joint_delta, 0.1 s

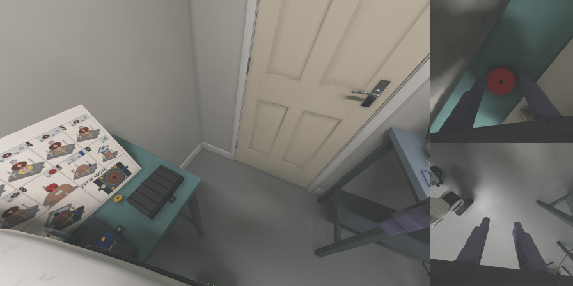R joints 64 74 -46 127 96 -109 14, 340 -329 1032, 0 0 -100, 60 -80 0, 42. L joints 25 113 -74 76 128 -54 -16, 177 724 891, 0 0 -100, 48 -88 0, 65. Torso joints 395. Base. Head 15 45. Camera 149 20 1367, 69 18 -71, 25 -97 0

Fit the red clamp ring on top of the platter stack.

L501488491493499510498500 B500500500
